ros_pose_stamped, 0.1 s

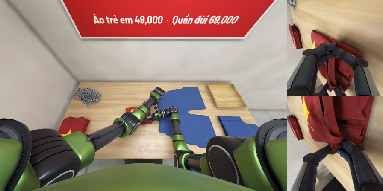R 378 -32 845, -9 71 -70, 10 -69 -72, 0, tips 0 -8 145, 12 4 147, -12 2 147. L 515 -12 843, -10 71 -69, 10 -69 -72, 0, tips 0 5 141, 12 -6 145, -12 -5 144. Base. Head 0 57. Camera 103 -1 1678, 54 0 -84, 0 -100 0
right_pose: {position: {x: 0.3782, y: -0.0318, z: 0.8446}, orientation: {x: -0.919, y: -0.065, z: 0.023, w: 0.389}}
right_gripper: {position: 0.0000}
right_thumb: {thumb_x: 0.0000, thumb_y: -0.0076, thumb_z: 0.1453}
right_index: {index_x: 0.0115, index_y: 0.0041, index_z: 0.1467}
right_middle: {middle_x: -0.0115, middle_y: 0.0019, middle_z: 0.1473}
left_pose: {position: {x: 0.5153, y: -0.0118, z: 0.8433}, orientation: {x: -0.918, y: -0.066, z: 0.029, w: 0.390}}
left_gripper: {position: 0.0000}
left_thumb: {thumb_x: 0.0000, thumb_y: 0.0048, thumb_z: 0.1415}
left_index: {index_x: 0.0115, index_y: -0.0063, index_z: 0.1446}
left_middle: {middle_x: -0.0115, middle_y: -0.0048, middle_z: 0.1440}
base: {forward: 0.0000, left: 0.0000, turn_left: 0.000}
head: {pan: 0.000, tilt: 1.001}

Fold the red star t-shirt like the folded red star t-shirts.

right_pose: {position: {x: 0.3773, y: -0.0410, z: 0.8367}, orientation: {x: -0.912, y: -0.065, z: 0.026, w: 0.405}}
right_thumb: {thumb_x: 0.0000, thumb_y: 0.0237, thumb_z: 0.1247}
right_index: {index_x: 0.0115, index_y: -0.0206, index_z: 0.1321}
right_middle: {middle_x: -0.0115, middle_y: -0.0244, middle_z: 0.1310}
left_pose: {position: {x: 0.5142, y: -0.0203, z: 0.8343}, orientation: {x: -0.912, y: -0.063, z: 0.029, w: 0.404}}
left_thumb: {thumb_x: 0.0000, thumb_y: -0.0162, thumb_z: 0.1283}
left_index: {index_x: 0.0115, index_y: 0.0120, index_z: 0.1352}
left_middle: {middle_x: -0.0115, middle_y: 0.0124, middle_z: 0.1349}
base: {forward: 0.0000, left: -0.0002, turn_left: 0.000}
